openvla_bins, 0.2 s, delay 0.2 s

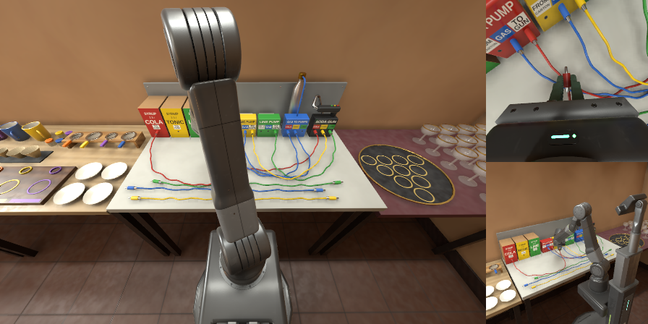R -65 -102 817, 21 37 91, 88 33 -33, 14. Base. Head 0 46. Camera 600, 0 -70 -72

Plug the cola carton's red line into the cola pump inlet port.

103 117 143 128 108 108 0 128 128 128 128 128
